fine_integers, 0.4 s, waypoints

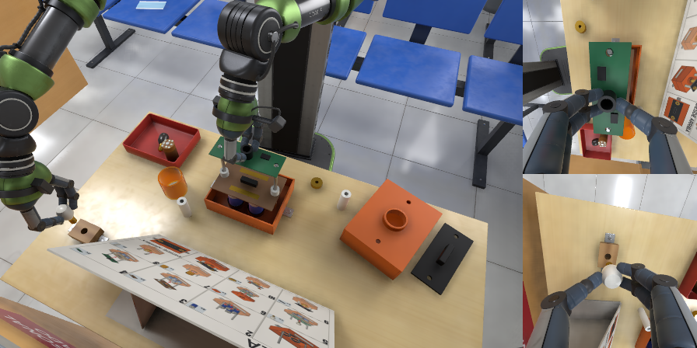R 706 -307 118, -6 0 -100, -99 -10 6, 18, tips 0 -17 144, 12 18 146, -12 18 146. L 513 30 194, -9 3 -100, 97 -20 -10, 13, tips 0 14 143, 12 -17 146, -12 -15 145. Base. Camera 888 181 693, -54 -17 -82, -28 96 -2
70586,-30679,11763,22979,-20855,-693,1766,0,-1688,14384,1151,1771,14577,-1152,1805,14605,51257,2996,19377,-23743,-19272,767,1326,0,1443,14338,1152,-1729,14567,-1151,-1456,14530,0,0,0

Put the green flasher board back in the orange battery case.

70616,-30664,11766,22979,-20854,-690,309,0,437,13464,1152,-95,13874,-1151,-265,13720,51335,2996,17090,-23748,-19275,761,0,0,-557,13438,1152,506,13577,-1152,477,13644,-1,-7,0
